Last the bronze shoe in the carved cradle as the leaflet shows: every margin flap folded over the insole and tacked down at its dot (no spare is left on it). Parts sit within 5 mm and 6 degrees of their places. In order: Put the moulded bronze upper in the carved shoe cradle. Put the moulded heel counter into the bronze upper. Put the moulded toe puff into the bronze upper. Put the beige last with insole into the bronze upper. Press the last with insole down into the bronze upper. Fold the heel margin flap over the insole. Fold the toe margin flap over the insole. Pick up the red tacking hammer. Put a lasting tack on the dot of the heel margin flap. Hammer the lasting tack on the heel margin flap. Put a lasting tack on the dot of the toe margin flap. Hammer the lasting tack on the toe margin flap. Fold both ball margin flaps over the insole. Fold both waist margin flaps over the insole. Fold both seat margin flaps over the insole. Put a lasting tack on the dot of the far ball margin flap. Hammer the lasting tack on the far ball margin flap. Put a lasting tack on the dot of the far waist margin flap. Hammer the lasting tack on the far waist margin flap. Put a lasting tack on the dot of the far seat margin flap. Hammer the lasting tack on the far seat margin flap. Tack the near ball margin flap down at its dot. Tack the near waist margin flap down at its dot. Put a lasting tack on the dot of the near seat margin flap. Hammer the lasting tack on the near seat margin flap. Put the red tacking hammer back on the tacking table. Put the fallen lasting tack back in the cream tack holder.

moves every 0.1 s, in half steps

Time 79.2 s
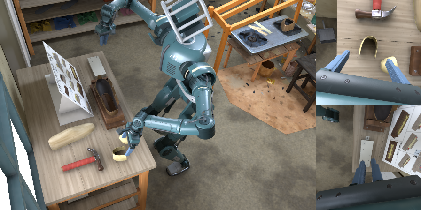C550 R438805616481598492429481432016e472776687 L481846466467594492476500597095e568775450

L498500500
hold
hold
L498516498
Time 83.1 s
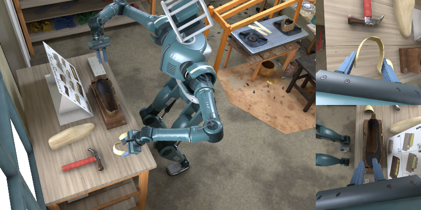C550 R443807576521584450418488444022e459779671 L479847464445582518490472595062e580781450

R511500390462506464500 L487456535534514539500
R511500390462506466500 L483456550534514537500
R511498390462506466500 L480456560534514537500
R509496393462506464500 L476458567534514535500
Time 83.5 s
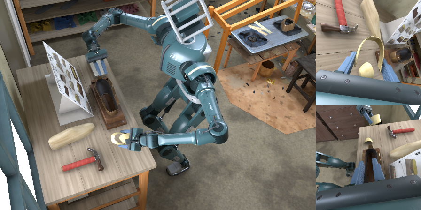C550 R446806551539558429414496450022e453788658 L475837474428555543511448585062e586785450

R507496393462506464500e485556433 L477460569531512533500
R508496395464506465500 L477460569529512531500
R506496401467506467500 L477460569529512531500e472520497
R504498421471506475500 L475458575529512531500e468530499
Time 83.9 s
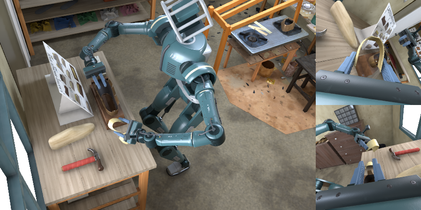C550 R447805528548525416412507453022e451802643 L470829489423526559532436570062e582789450

R503498447480504482500 L473456577531512533500e462540500
R502498476489502491500 L478454579534514537500e456554504
L477450575534514539500e451562509
L479452568536512537500
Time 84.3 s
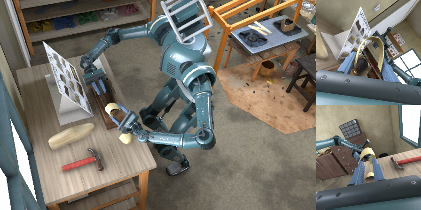C550 R447805521548513413412510453022e452807637 L464818506428489569556433548062e572800451

L482454562534512535500
R500500500 L488464545527510529500
L495476529518506520500
L497488514509504509500
